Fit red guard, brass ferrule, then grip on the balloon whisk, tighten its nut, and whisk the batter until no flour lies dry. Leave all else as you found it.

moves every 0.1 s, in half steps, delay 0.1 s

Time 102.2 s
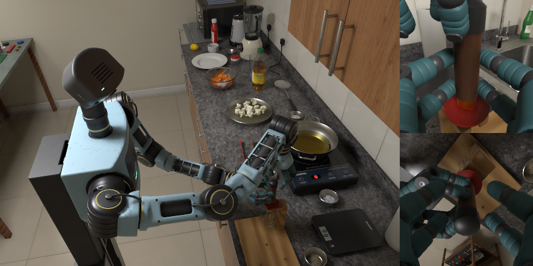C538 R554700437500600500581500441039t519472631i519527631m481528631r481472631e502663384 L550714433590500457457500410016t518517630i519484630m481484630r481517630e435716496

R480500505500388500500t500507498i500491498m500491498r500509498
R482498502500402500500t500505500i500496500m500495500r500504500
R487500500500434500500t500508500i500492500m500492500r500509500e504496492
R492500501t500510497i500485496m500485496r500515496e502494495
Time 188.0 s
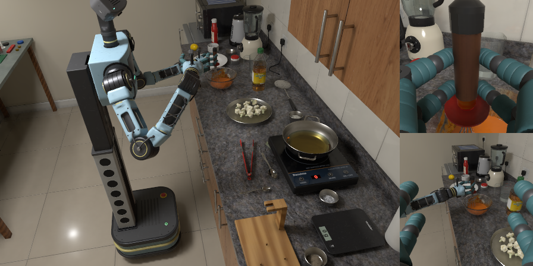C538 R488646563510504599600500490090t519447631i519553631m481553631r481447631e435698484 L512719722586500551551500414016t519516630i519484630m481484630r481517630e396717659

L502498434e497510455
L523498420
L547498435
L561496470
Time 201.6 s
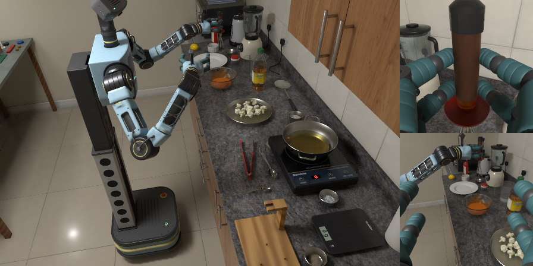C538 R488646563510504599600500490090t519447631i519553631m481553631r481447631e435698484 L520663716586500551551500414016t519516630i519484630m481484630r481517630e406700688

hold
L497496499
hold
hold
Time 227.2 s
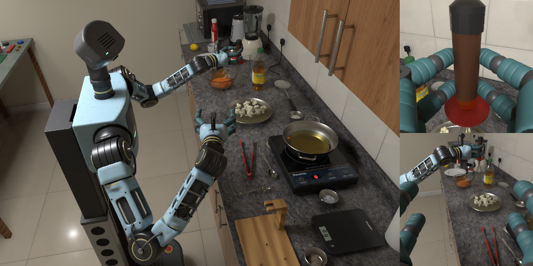C538 R505646457510504599600500490090t519447631i519553631m481553631r481447631e452698378 L538662610586500551551500414016t519516630i519484630m481484630r481517630e424700583

Li501535478m501536477r501463476 B500496500
Li501535478m501536477r501463476 B500496500
Li501535478m501536477r501463476 B500495500
Li501535478m501536477r501463476 B500495500
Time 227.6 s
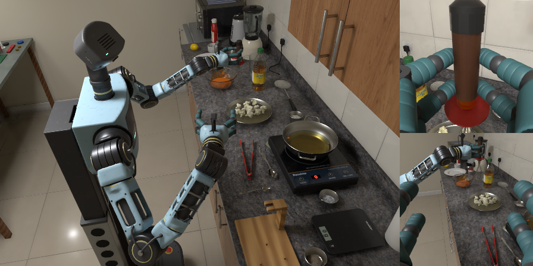C538 R505646456510504599600500490090t519447631i519553631m481553631r481447631e452698377 L538662608586500551551500414016t519516630i519484630m481484630r481517630e424700581

Li501535478m501536477r501463476 B500495500
Li501535478m501536477r501463476 B500495500
Li501535478m501536477r501463476 B500495500
Li501535478m501536477r501463476 B500495500
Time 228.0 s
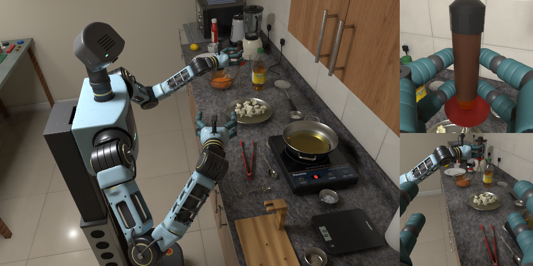C538 R506646453510504599600500490090t519447631i519553631m481553631r481447631e452698374 L538662606586500551551500414016t519516630i519484630m481484630r481517630e424700579

Li501535478m501536477r501463476 B500494499
Li501535478m501536477r501463476 B500494500
Li501535478m501536477r501463476 B500494500
Li501535478m501536477r501463476 B500495500
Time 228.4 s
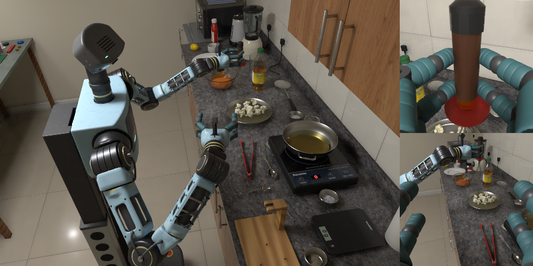C538 R506646451510504599600500490090t519447631i519553631m481553631r481447631e453698372 L539662604586500551551500414016t519516630i519484630m481484630r481517630e425700576

Li501535478m501536477r501463476 B500495500
Li501535478m501536477r501463476 B500495500
Li501535478m501536477r501463476 B500494500
Li501535478m501536477r501463476 B500495500
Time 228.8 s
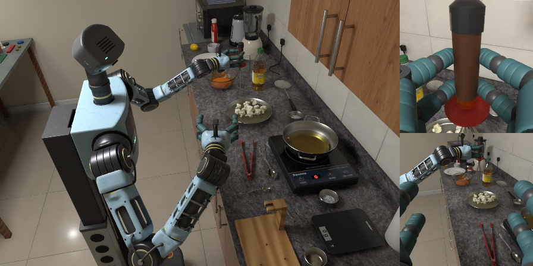C538 R506646449510504599600500490090t519447631i519553631m481553631r481447631e453698370 L539662601586500551551500414016t519516630i519484630m481484630r481517630e425700574

Li501535478m501536477r501463476 B500495500
Li501535478m501536477r501463476 B500495500
Li501535478m501536477r501463476 B500495500
Li501535478m501536477r501463476 B500496500
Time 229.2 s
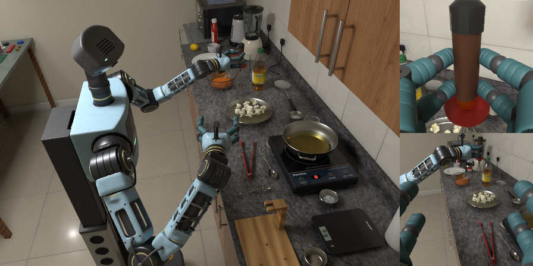C538 R507646447510504599600500490090t519447631i519553631m481553631r481447631e453698368 L540662599586500551551500414016t519516630i519484630m481484630r481517630e426700572

Li501535478m501536477r501463476 B500496500
Li501535478m501536477r501463476 B500497500
Li501535478m501536477r501463476 B500497500
Li501535478m501536477r501463476 B500497500
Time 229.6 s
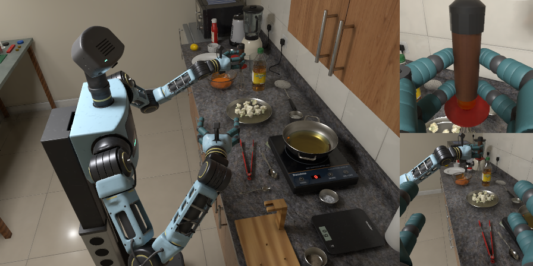C538 R507646445510504599600500490090t519447631i519553631m481553631r481447631e454698366 L540662598586500551551500414016t519516630i519484630m481484630r481517630e426700570

Li501535478m501536477r501463476
Li501535478m501536477r501463476 B500498500
Lt499478491i501535478m501536477r501463476
Li501535478m501536477r501463476 B500498500
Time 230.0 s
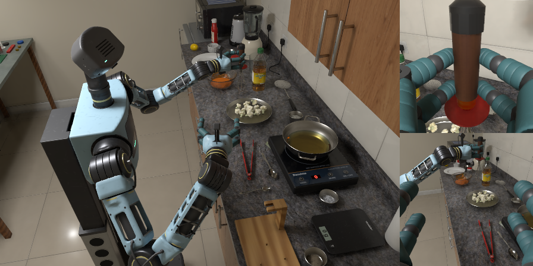C538 R507646444510504599600500490090t519447631i519553631m481553631r481447631e454698365 L540662597586500551551500414016t519516630i519484630m481484630r481517630e426700569

Li501535478m501536477r501463476
Li501534479m501535478r501464477
Lt500479490i501533479m501535478r501465477
Lt500479491i501533480m501534479r501465478 B500498500
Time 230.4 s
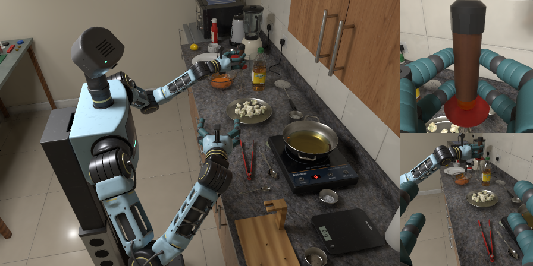C538 R507646444510504599600500490090t519447631i519553631m481553631r481447631e454698365 L540662596586500551551500414016t518517631i519484630m481484630r481517630e426700569

Li501532480m501534479r501465478 B500496500
Li501532481m501534479r501465478 B500494500
Li501532481m501534479r501466478 B500493500
Li501532481m501534480r501466479 B500492500
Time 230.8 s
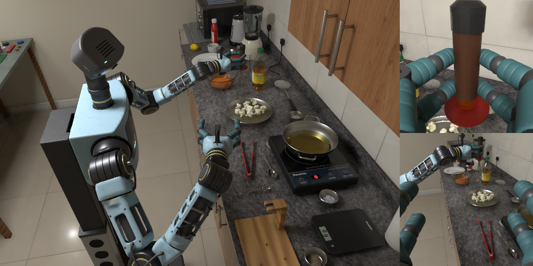C538 R507646442510504599600500490090t519447631i519553631m481553631r481447631e454698363 L540662595586500551551500414016t518517631i519484630m481484630r481517630e426700568

B500490500
B500488500
B500487500
B500486500
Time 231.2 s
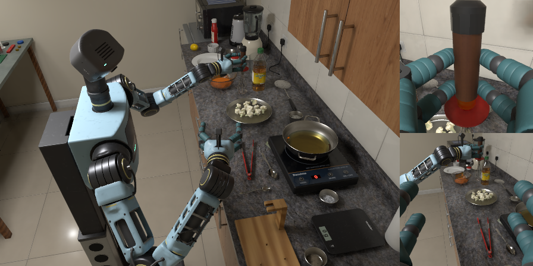C538 R508646438510504599600500490090t519447631i519553631m481553631r481447631e455698359 L541662591586500551551500414016t518517631i519484630m481484630r481517630e427700563

B500485500
B500485500
B500484500
B500483500
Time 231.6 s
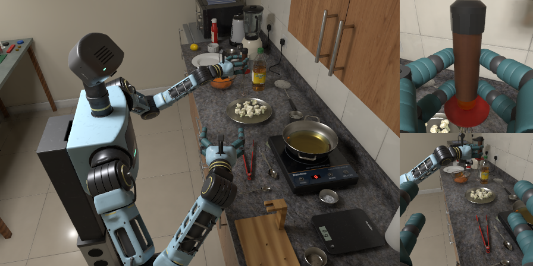C538 R509646431510504599600500490090t519447631i519553631m481553631r481447631e456698353 L542662584586500551551500414016t518517631i519484630m481484630r481517630e428700557

B500482500
B500483499
B500483499
B500483500
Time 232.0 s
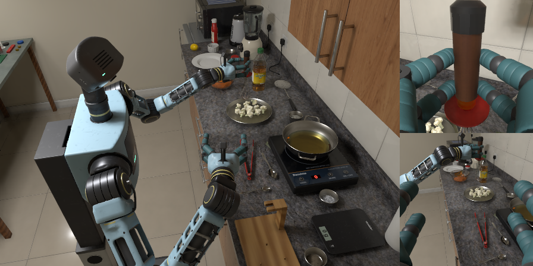C538 R510646424510504599599500490090t519447631i519553631m481553631r481447631e457698346 L543662576586500551551500414016t518517631i519484630m481484630r481517630e429700550

B500482500
B500483500
B500484500
B500485500
